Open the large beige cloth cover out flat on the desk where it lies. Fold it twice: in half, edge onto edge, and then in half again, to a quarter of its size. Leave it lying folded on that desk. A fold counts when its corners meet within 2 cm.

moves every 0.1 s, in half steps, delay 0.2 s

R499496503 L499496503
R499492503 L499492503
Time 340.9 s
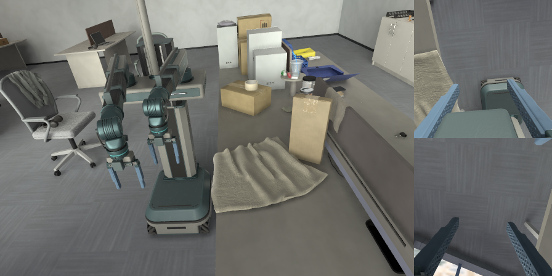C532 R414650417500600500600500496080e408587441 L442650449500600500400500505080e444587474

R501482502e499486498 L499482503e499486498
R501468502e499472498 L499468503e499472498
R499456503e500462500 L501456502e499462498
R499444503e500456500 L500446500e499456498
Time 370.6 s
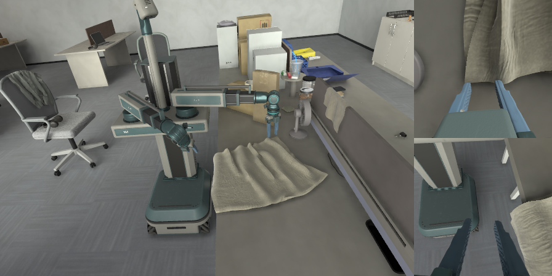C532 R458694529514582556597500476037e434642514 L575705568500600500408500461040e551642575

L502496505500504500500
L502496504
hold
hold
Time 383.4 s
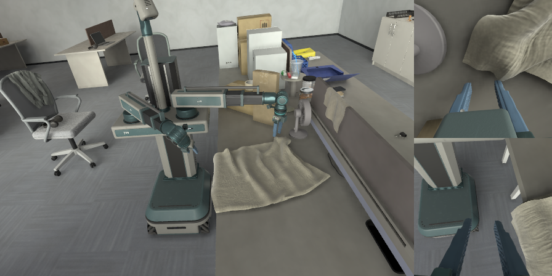C532 R458695529514582556597500476037e434644514 L583706572494599509426502433038e562644574

L521496504490470487500
L521494497488470488500
L520492491485470487500
L520492487485470487500
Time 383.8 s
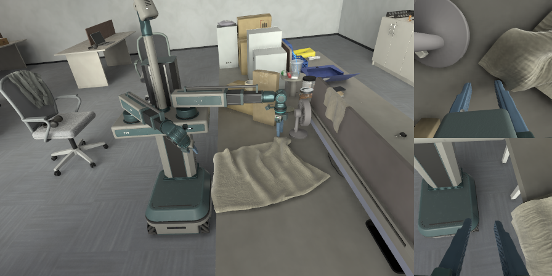C532 R458695529514582556597500476037e434644514 L589707573504600500445503416038e561644578

L518492486489472490500
L515492485490476491500
L511492486490482493500
L508492492491488495500
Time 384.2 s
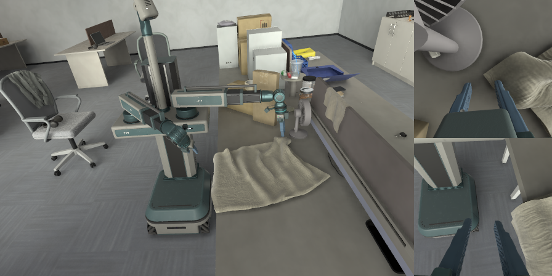C532 R458695529514582556597500476037e434644514 L593706571513599493463499407038e560644580

L505494496
L499494498499498498500
hold
L498496501
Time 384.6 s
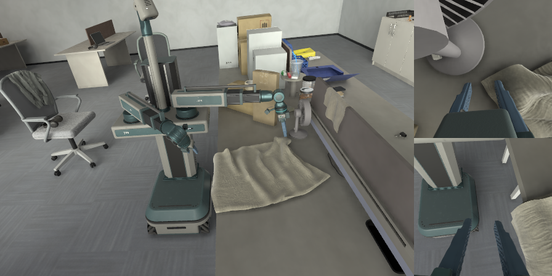C532 R458695529514582556597500476037e434644514 L596705569518598489475494403038e559644581

hold
hold
L498496501502502504500
L499498498502506505500
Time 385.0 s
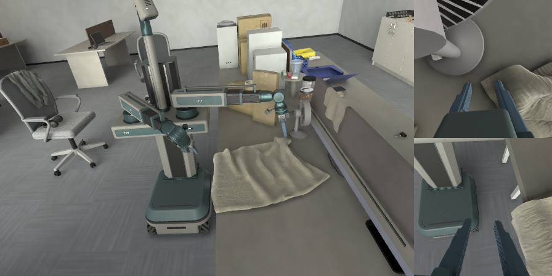C532 R458695529514582556597500476037e434644514 L596705568519598489475494403038e559644580

L500500496502510510500
L498500496503510512500
L499500498503508512500
L499498498503506507500
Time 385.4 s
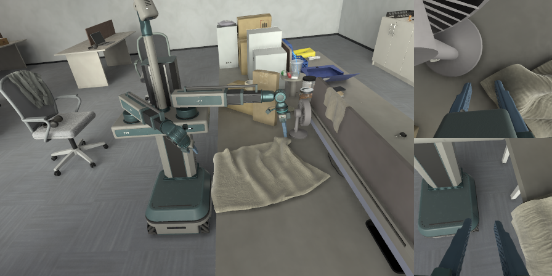C532 R458695529514582556597500476037e434644514 L596706568514598490471494404038e562644580

L499496498502504504500
hold
hold
L498496501
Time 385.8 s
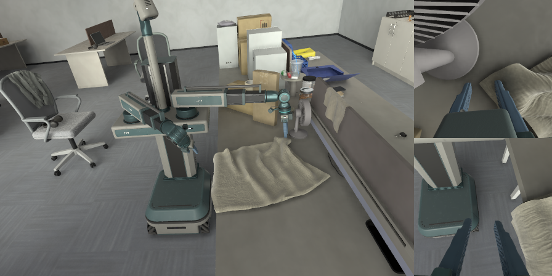C532 R458695529514582556597500476037e434644514 L596706567508599491467494406038e566644578

R498504501e502506499 L498502501e500506500
R498512501e502514499 L498510501e500514500
R500516500e502516499 L498514501e501516502
hold
R498500501
